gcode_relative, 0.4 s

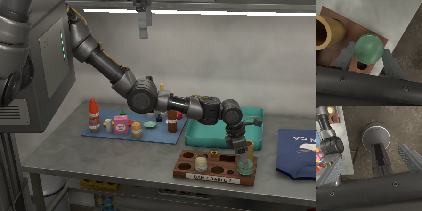R 385 33 657, 0 0 -100, 0 -100 0, 110. L 688 279 81, 26 2 -97, 5 -100 0, 55. Base. Camera 531 -1203 1004, -9 90 -42, 100 8 -5

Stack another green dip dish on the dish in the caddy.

T2 G91 G1 X1.2 Y-0.1 Z-11.0 A-0.3 B0.0 C0.0 S51.7
